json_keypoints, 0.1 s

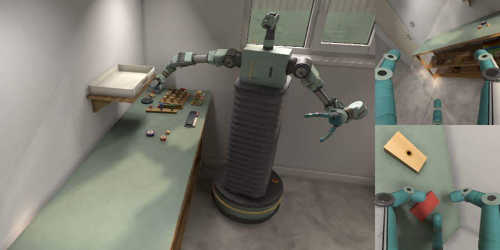R -60 -891 26, 41 -52 -75, -46 -83 33, 47, tips 0 -32 132, 27 16 133, -27 16 132. L 407 357 241, 68 -71 -18, -71 -70 4, 142, tips 0 82 147, 71 -41 147, -71 -41 147. Base. Camera 1759 276 875, -80 -37 -48, -43 90 2
{"right": {"points": [-108.6, -827.8, 116.3, -44.7, -862.9, 15.3, -75.2, -918.3, 37.5], "thumb": [0.0, -31.7, 132.3], "index": [27.1, 15.6, 132.6], "middle": [-27.2, 16.1, 132.2]}, "left": {"points": [325.4, 441.8, 261.7, 349.7, 300.1, 243.9, 465.3, 413.5, 237.2], "thumb": [0.0, 82.0, 146.6], "index": [71.1, -41.0, 146.5], "middle": [-71.1, -41.0, 146.5]}, "base": [0.0, 0.0, 0.000]}

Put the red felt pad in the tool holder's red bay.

{"right": {"points": [-108.8, -827.9, 104.5, -45.9, -865.2, 4.4, -74.2, -916.5, 25.0], "thumb": [0.0, -28.7, 132.3], "index": [23.1, 13.6, 132.6], "middle": [-24.2, 14.1, 132.2]}, "left": {"points": [325.3, 441.6, 261.9, 349.6, 300.0, 244.1, 465.2, 413.4, 237.3]}, "base": [0.0, -0.1, 0.000]}
